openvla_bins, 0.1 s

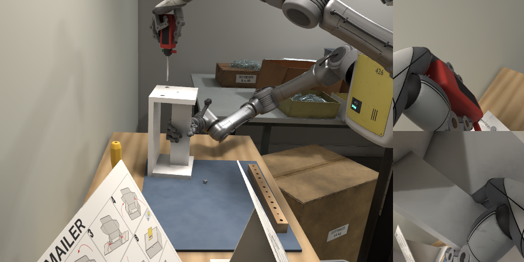R -51 8 1212, 9 36 -93, -99 -5 -11, 19, tips 15 25 131, 24 66 131, 6 54 130, -11 64 130. L -94 -306 1195, -4 91 41, 92 19 -35, 35, tips 14 -25 134, 26 -76 136, 5 -76 135, -11 -46 60. Base. Camera 590, 6 -94 -35

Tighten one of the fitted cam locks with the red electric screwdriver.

128 128 128 128 128 128 11 128 128 128 128 128 128 128 128 128 128 128 128 128 131 129 128 128 128 51 128 128 128 128 128 128 128 128 128 128 128 128 128 128 128
